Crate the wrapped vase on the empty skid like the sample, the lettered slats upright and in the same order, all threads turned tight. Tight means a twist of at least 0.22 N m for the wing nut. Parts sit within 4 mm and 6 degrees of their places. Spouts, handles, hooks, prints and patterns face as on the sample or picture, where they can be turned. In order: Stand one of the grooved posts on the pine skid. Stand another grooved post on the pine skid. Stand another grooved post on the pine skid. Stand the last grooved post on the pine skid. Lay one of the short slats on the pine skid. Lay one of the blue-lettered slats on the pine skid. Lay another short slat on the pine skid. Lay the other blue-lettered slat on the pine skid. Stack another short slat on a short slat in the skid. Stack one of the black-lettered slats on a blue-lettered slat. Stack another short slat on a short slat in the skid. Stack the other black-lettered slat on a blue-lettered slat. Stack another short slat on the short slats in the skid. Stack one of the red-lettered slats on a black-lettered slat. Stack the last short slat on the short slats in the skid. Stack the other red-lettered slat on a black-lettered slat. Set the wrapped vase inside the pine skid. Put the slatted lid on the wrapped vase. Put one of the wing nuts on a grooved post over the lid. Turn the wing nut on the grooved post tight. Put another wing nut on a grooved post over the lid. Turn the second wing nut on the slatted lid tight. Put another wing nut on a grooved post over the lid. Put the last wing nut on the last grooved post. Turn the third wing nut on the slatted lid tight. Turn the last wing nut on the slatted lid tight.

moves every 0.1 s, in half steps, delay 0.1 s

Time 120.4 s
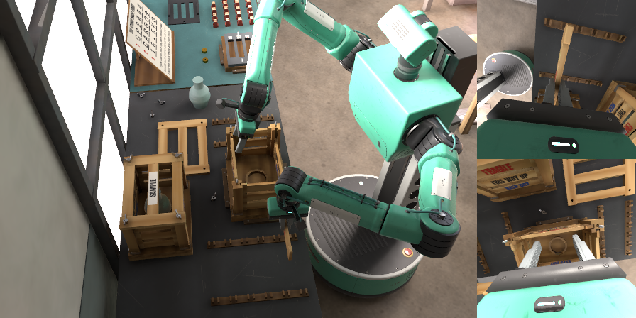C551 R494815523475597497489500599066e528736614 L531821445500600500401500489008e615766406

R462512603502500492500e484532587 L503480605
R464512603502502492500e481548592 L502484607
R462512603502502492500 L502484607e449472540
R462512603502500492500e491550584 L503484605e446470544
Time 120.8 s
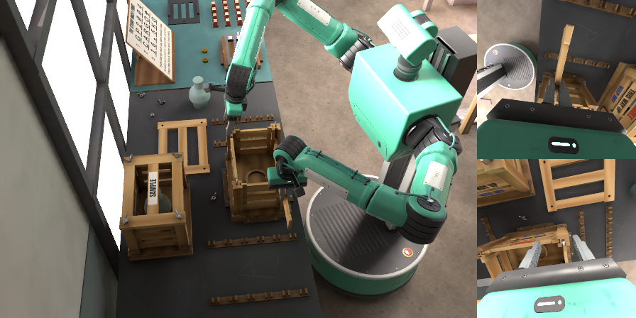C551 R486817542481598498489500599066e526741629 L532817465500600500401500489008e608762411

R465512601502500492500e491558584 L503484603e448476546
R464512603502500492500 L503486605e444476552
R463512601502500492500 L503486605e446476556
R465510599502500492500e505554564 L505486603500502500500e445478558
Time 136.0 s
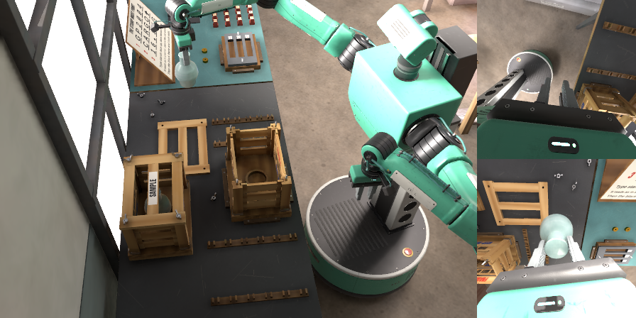C551 R448799606500600500471500596043e525760656 L589809457500600500401500489024e658774397

R563478415e500480480
R563482413e499480475
R565484413e496480471
R565484413e496480469
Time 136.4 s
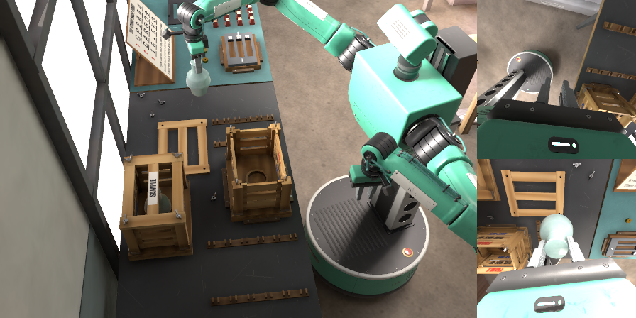C551 R463794585500600500471500596043e526753651 L589809457500600500401500489024e658774397

R565484413e496478462
R563482413e496476458
R563482415e495476454
R563484415e496476450
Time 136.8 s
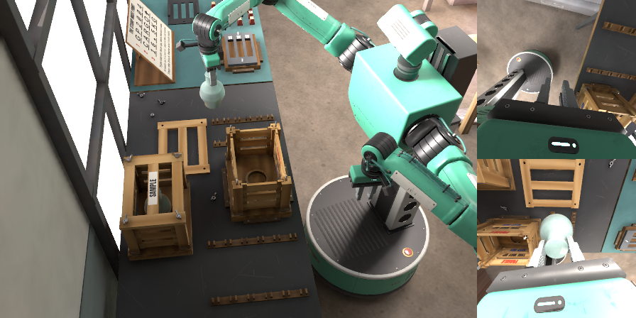C551 R477791565500600500471500596043e525748643 L589809457500600500401500489024e658773397

R564484415e497476446
R564482415e498476442
R563482415e499476436
R563484415e502476433
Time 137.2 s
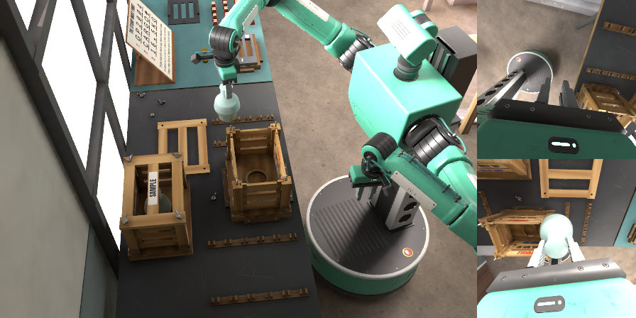C551 R490788546500600501471499596043e525742631 L589809457500600500401500489024e658774397

R563486415e504478431
R564490415e504480431
R562508419e502488433
R556532426e497500436
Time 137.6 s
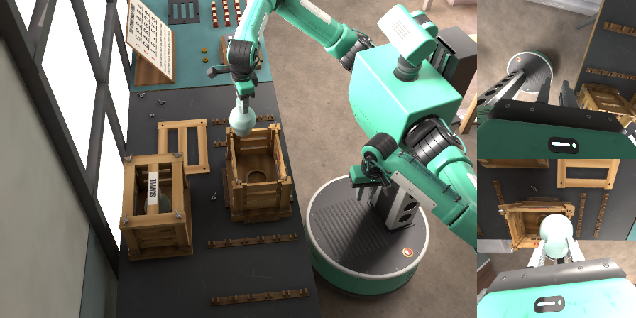C551 R502786529500600501471499596043e526739619 L589809457500600500401500489024e658773397

R542562445e490514451
R528584465e483524466
R515596485e478532479
R507600497e476538489
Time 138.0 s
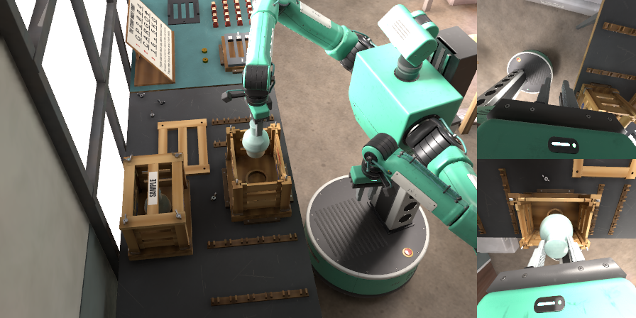C551 R512802515500600500471500596043e523742608 L589809457500600500401500489024e658773397

R504596503e477538491
R501584504e481534492
R501560504
R502538502
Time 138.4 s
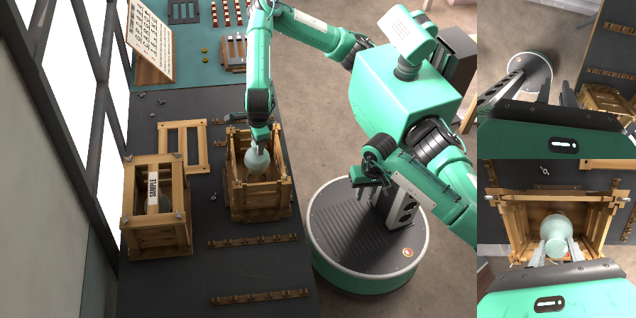C551 R513821515500600500471500596043e519748606 L589809457500600500401500489024e658773397

R502514502
hold
R501496504
hold
hold
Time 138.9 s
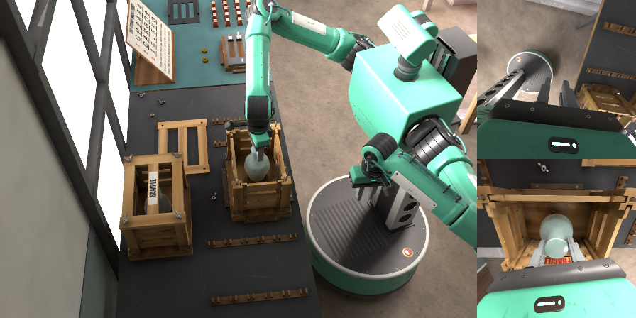C551 R513827515500600500471500596043e518750606 L589809457500600500401500489024e658774397

hold
hold
R501496504
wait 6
R505512503500500502500
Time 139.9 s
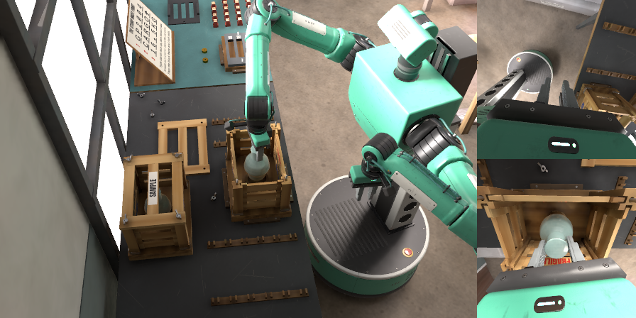C551 R512827515500600500471500596043e518750606 L589809457500600500401500489024e658774397

R507528504499500504500
R505528503499500504500
R502520502
R502514502
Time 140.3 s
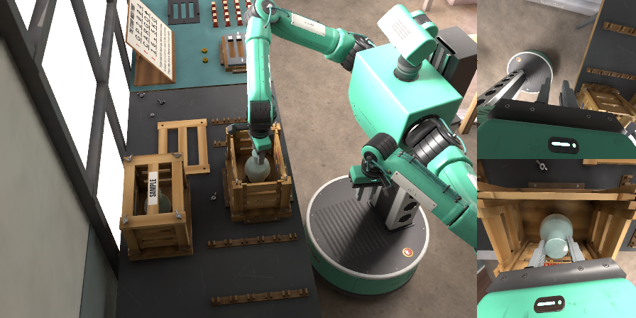C551 R513832515498600500471499596043e517752605 L589809457500600500401500489024e658774397

R501510504
R501504504
hold
hold
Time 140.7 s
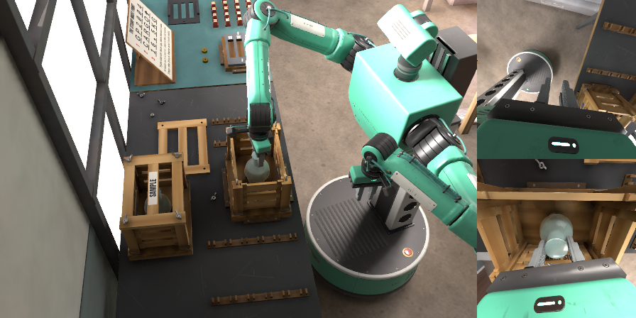C551 R513835516498600500471499596043e517753605 L589809457500600500401500489024e658774397

R502500502
R502504502
R502506502
R502504502
hold
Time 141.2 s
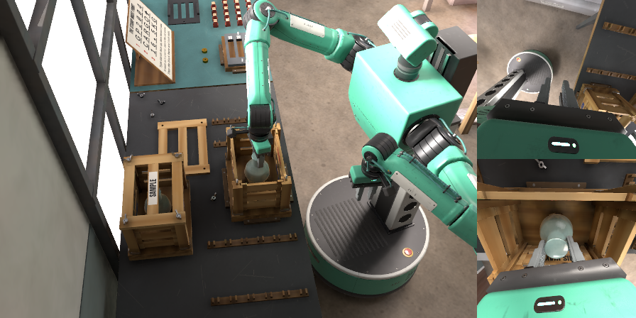C551 R513836516498600500471499596043e516754605 L590809457500600500401500489024e658773397

R502506502500500500515
hold
hold
hold
hold
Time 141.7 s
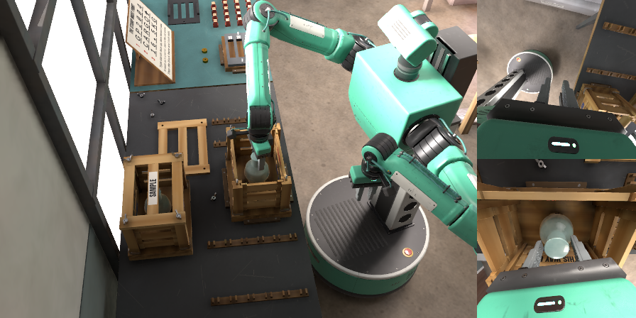C551 R513837516498600500471499596058e516754604 L589809457500600500401500489024e658774397

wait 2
R502476502
R499452504500498500500
R490428510500488500500
R474420519500476500500
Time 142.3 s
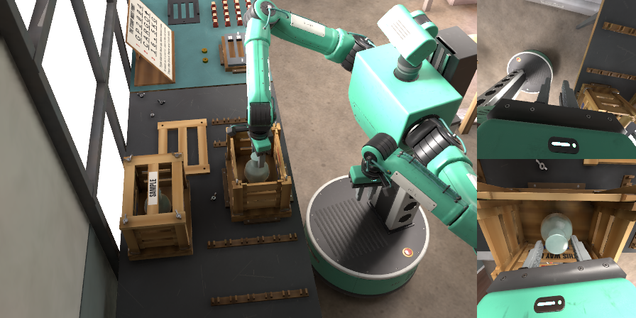C551 R513830516498600500469499595058e518751607 L589809457500600500401500489024e658774397

R448436534498470500500e503494535
R427468546498466498503
R416498552500462500500
R413516554500458500500
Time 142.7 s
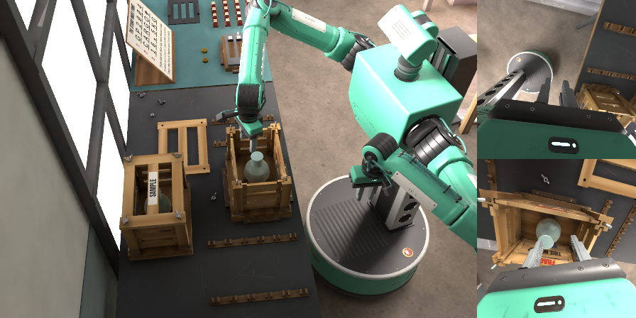C551 R500819523499600499447500585061e517753616 L590809457500600500401500489024e658774397

R418526552500456500500
R418528552500454500500
R417528554502454500500
R417528554502454500500
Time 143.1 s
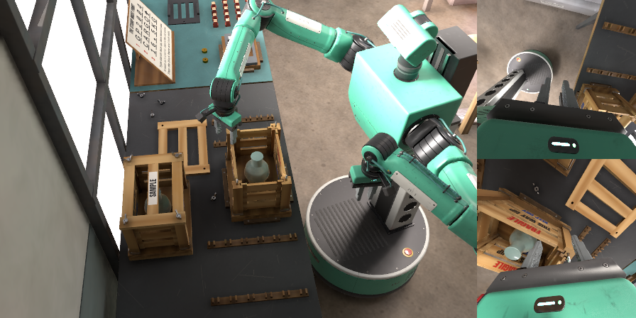C551 R481825534500600499422500562061e513763623 L589809457500600500401500489024e658774397

R418528552500452502500e489532512
R416528552500454502500
R416528552500456500500
R420532551500456500500
